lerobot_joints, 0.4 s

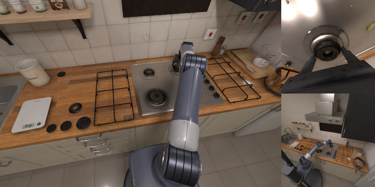R joints 24 73 30 0 57 0, 733 -302 33, 31 -14 -94, 41 91 0, 87. Torso joints 566. Base. Head -10 52. Camera 16 139 675, 61 -11 -79, -17 -99 0
{"j1.pos": 24.2, "j2.pos": 72.8, "j3.pos": 29.9, "j4.pos": 0.2, "j5.pos": 57.3, "j6.pos": -0.1, "grip.pos": 79, "t1.pos": 566.3, "forward.pos": 0.0, "left.pos": 0.0, "turn_left.pos": 0.0, "pan.pos": -9.9, "tilt.pos": 51.9}

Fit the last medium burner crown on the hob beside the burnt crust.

{"j1.pos": 24.2, "j2.pos": 72.6, "j3.pos": 31.5, "j4.pos": 0.2, "j5.pos": 56.0, "j6.pos": -0.1, "grip.pos": 69, "t1.pos": 566.4, "forward.pos": 0.0, "left.pos": 0.0, "turn_left.pos": 0.0, "pan.pos": -9.9, "tilt.pos": 51.9}
